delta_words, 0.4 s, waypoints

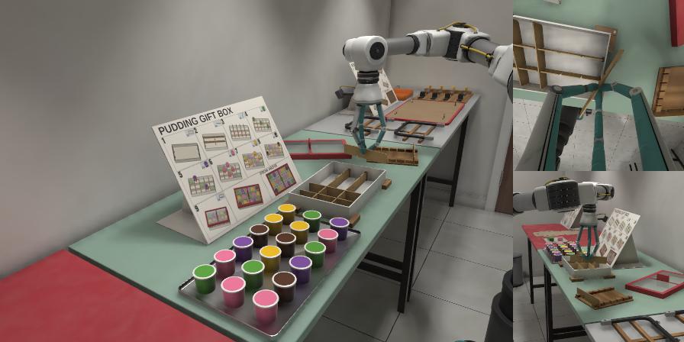R 315 379 1099, 1 100 -3, 83 1 56, 0, tips 0 -6 199, 3 4 199, -5 4 197. Base. Camera 482, -1 37 93, 100 4 0

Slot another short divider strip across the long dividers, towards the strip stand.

R left 70 down 4 near 68 tipnear 1 ccw 19 open 6t500514495i484489492m513492494
